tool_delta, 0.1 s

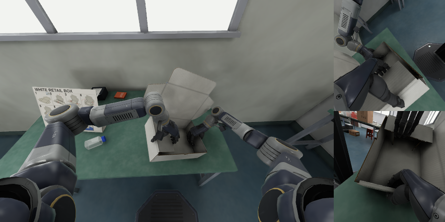R 178 663 315, -7 91 -41, -99 -11 -8, 6, tips 11 40 123, 21 57 123, 4 64 125, -12 67 121, -26 69 109. L -8 507 258, -35 94 -6, -93 -35 -6, 87, tips 22 15 122, 21 -89 125, 4 -85 125, -13 -85 122, -28 -86 109. Base. Head 0 48. Camera 1452, 0 74 67, 100 0 0

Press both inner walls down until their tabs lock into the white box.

R501507500503500502494t508530485i499490497m500490496r500496499l499499500 L491507527513498505485t494465505i500513500m500501500r500501500 B500500500
